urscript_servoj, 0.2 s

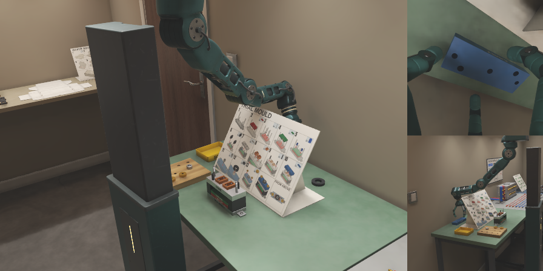R joints -7 39 44 -32 -96 -76, 550 22 60, -6 12 -99, 14 98 11, 95, tips 0 -56 152, 48 28 152, -48 28 152. Torso joints 831. Base. Camera -548 -887 746, 55 73 -39, 78 -62 -7
servoj([-0.1301, 0.6859, 0.7593, -0.5525, -1.6717, -1.3243])
rq_move(92)
set_thumb([0.000, -0.056, 0.152])
set_index([0.048, 0.028, 0.152])
set_middle([-0.048, 0.028, 0.152])
set_torso([0.831])
set_base([0.000, 0.000, 0.0000])

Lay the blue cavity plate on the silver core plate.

servoj([-0.1320, 0.6924, 0.7299, -0.5517, -1.6495, -1.3075])
rq_move(91)
set_middle([-0.049, 0.028, 0.152])
set_base([0.000, 0.000, 0.0003])
